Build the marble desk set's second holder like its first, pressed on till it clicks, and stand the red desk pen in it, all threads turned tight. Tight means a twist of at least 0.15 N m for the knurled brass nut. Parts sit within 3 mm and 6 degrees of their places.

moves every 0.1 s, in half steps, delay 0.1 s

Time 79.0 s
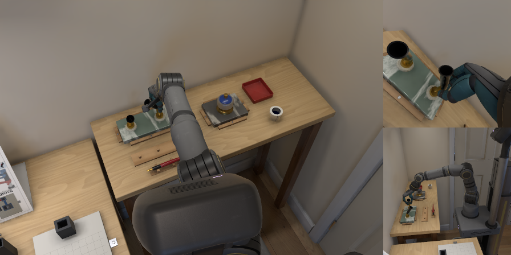C553 R469716436502600498447503585008t513526604i520548605m505546605e502656341

R497496501502360504500
R496500502500360504500
R499502502500360504500
R502506501498366503500e478580619
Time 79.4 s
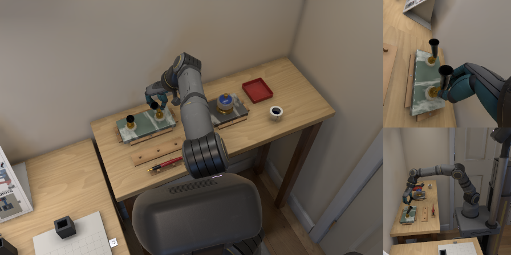C553 R468716436502600501402502521008t513526604i520548605m505546605e504659354

R503506499497400505500
R501504498496444502500
Rt500512496i499493498m500495498
R501500498
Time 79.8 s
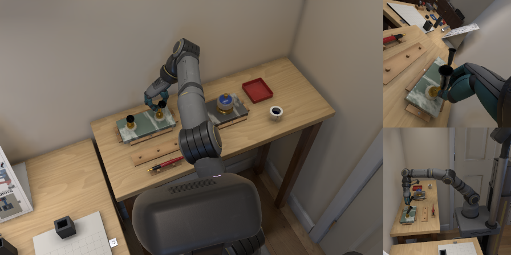C553 R468716437501600501405501469008t513526604i520548605m505546605e502670370

hold
hold
hold
hold
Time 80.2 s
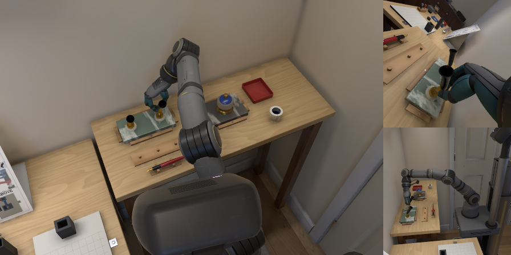C553 R468716436501600500405501468008t512527604i521548605m505547605e502670370

R500500500
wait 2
R500502500500512500500t503511496
R498506499503520499500
R498508499503520499500
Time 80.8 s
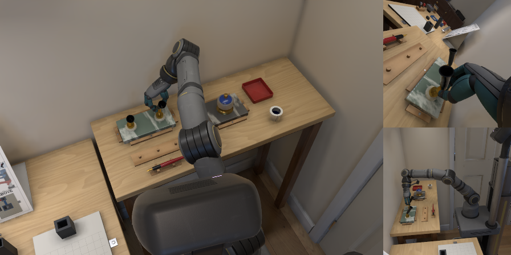C553 R468717436501600500404501471008t512527604i521548605m505547605e502670370

R500508500
R502508501
R502510501
R500510500
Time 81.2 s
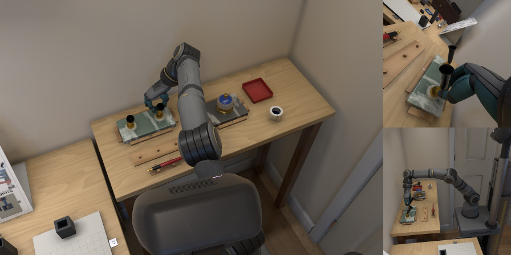C553 R468718436501600501403501478008t513527603i521548606m505547605e501668367

R500510500
R500510500
R500510500
hold
